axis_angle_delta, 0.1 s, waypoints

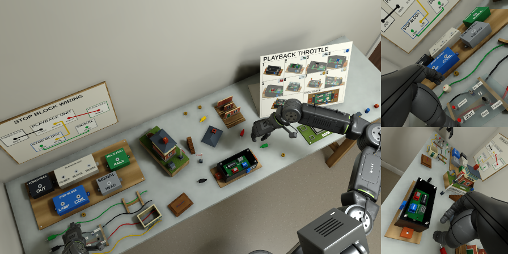R 500 -268 1000, -1 -1 -100, 50 86 -2, 8, tips 13 25 104, 13 54 105, 5 36 63, -8 34 56, -17 33 50. L 626 487 943, 1 -1 -100, -98 19 -1, 81, tips 12 10 103, 20 -90 104, 5 -89 105, -8 -34 55, -18 -33 50. Base. Camera 187 369 2256, 37 -32 -87, -63 -78 2

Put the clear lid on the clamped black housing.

right position: 0.0 0.0 0.0; gripper: 0.9; thumb: 0.0 0.0 0.0; index: 0.0 0.0 0.0; middle: 0.0 0.0 0.0; ring: 0.0 0.0 -0.1; little: 0.0 0.0 -0.1
left position: -0.4 -1.2 -5.3; rotation: -0.03 0.51 -0.86 0.7; thumb: 0.0 0.0 0.0; index: 0.0 0.0 0.0; middle: 0.0 0.0 0.0; ring: 0.0 0.0 0.0; little: 0.0 0.0 0.0
base: 0.0 0.0 0.0
